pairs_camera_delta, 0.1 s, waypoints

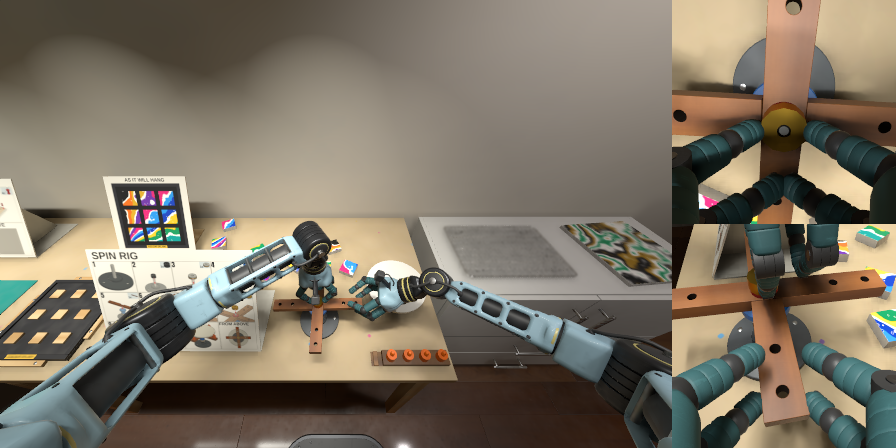R 57 213 628, -81 34 48, 14 -68 72, 22, tips 19 -19 131, 19 19 131, -19 20 131, -19 -20 131. L -52 197 633, 0 73 69, -100 5 -6, 24, tips 19 20 130, 19 -20 130, -19 -5 125, -19 6 125. Base. Head 0 43. Camera 697, 0 -73 -68

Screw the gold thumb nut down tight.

R: position x=-1 y=+0 z=-1 rotation rx=+0.0 ry=+0.1 rz=+0.1 grip=+1 thumb thumb_x=+0 thumb_y=+0 thumb_z=+0 index index_x=+0 index_y=+0 index_z=+0 middle middle_x=+0 middle_y=-37 middle_z=-21 ring ring_x=+0 ring_y=+37 ring_z=-21 | L: position x=+5 y=+2 z=+1 rotation rx=-0.1 ry=+10.5 rz=+9.8 grip=-15 thumb thumb_x=+0 thumb_y=-20 thumb_z=-7 index index_x=+0 index_y=+30 index_z=-14 middle middle_x=+0 middle_y=+13 middle_z=-6 ring ring_x=+0 ring_y=-13 ring_z=-6 | base forward=+0 left=+0 turn_left=+0.0 | head pan=-0.7 tilt=+0.1
